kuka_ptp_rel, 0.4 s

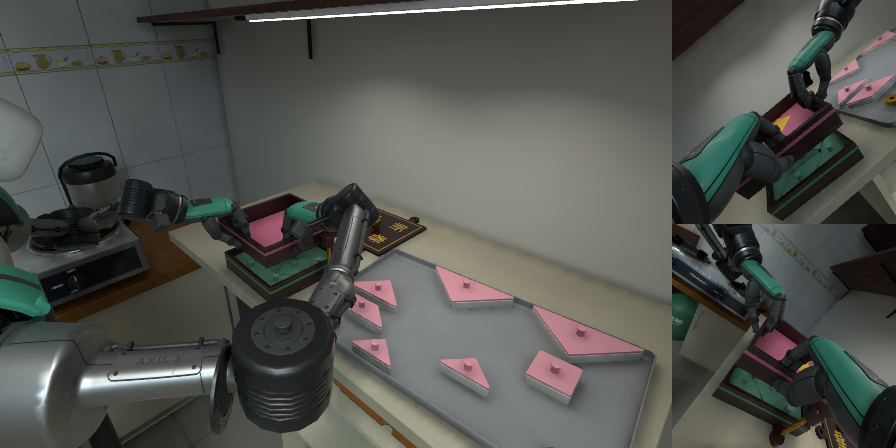R joints 96 43 -82 81 137 -60 -64, 566 -53 119, -1 39 -92, 4 92 39, 1, tips 15 38 123, 25 54 125, 5 54 125, -10 43 56, -22 42 51. L joints 59 42 -52 137 19 -83 58, 498 50 118, 41 -13 -90, -88 20 -42, 1, tips 15 -38 123, 21 -56 125, 3 -52 125, -12 -51 121, -27 -56 108. Torso joints 185. Base. Camera 156 -640 529, 60 66 -46, 73 -68 -3

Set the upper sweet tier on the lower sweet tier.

R: PTP_REL {A1 -1.34, A2 -0.20, A3 0.20, A4 -0.37, A5 -0.06, A6 0.35, A7 -0.97}
R: GRIP(0.0)
L: PTP_REL {A1 -1.27, A2 0.49, A3 -0.67, A4 -0.23, A5 -1.46, A6 1.35, A7 0.35}
L: GRIP(0.0)
